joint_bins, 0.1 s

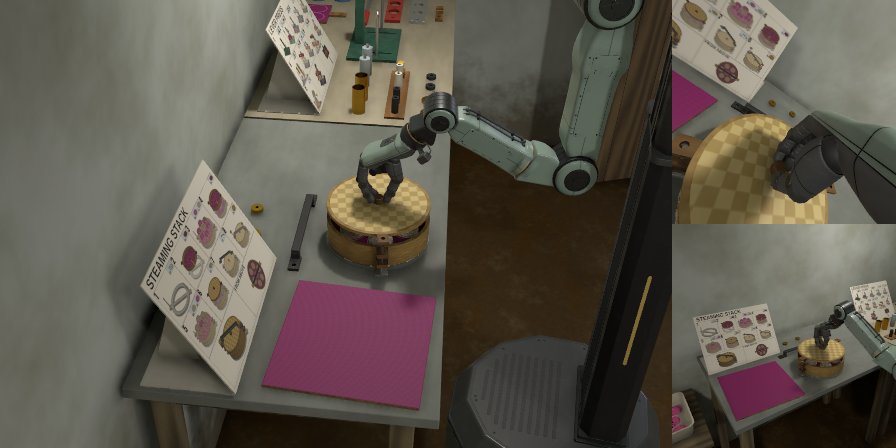R joints -17 -5 127 -12 -86 14, 504 103 125, 1 -3 -100, 100 -1 1, 13, tips 20 37 148, 31 71 150, 8 67 150, -13 52 67. Torso joints 698. Base. Camera 176 1644 1214, 22 -77 -60, -96 -27 0

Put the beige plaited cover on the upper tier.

128 128 126 128 130 128 0 128 128 128 128 128 128 128 128 128 128 128 128 128 128 128 128
